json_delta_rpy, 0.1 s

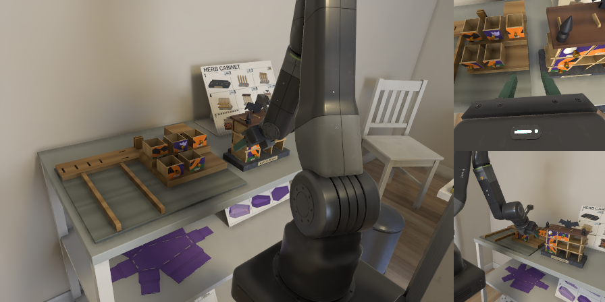R 467 -165 127, 71 0 -70, 0 -100 0, 52. Base. Camera -162 448 547, 68 -58 -45, -62 -78 7

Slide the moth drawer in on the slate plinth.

{"arm": {"position": {"x": 4.4, "y": 21.0, "z": -8.2}}}
